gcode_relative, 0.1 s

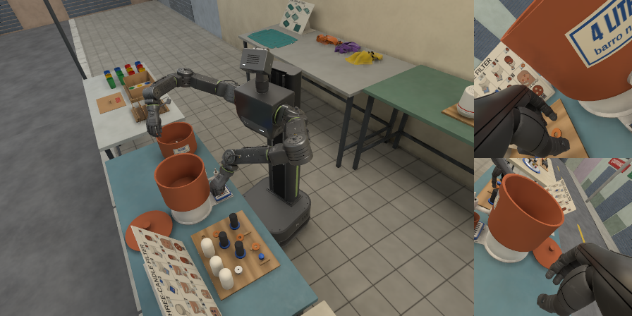R 519 -298 1036, 0 -1 -100, 70 71 -1, 23, tips 13 22 105, 18 57 105, 3 57 105, -10 57 103, -23 59 92. L 505 131 888, 0 0 -100, -98 19 0, 17, tips 12 -19 106, 13 -61 107, 5 -36 68, -8 -34 55, -18 -33 50. Base. Camera 951 893 1858, -45 -60 -66, -73 68 -11

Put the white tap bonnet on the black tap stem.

T1 G91 G1 X0.0 Y0.0 Z0.0 A0.0 B0.0 C0.0 S22.8
T2 G91 G1 X0.0 Y0.0 Z0.0 A0.0 B0.0 C0.0 S70.5
T2 M100 (thumb) -0.1 7.2 -1.1
T2 M100 (index) 2.9 -4.9 0.0
T2 M100 (middle) -0.4 -26.6 7.9
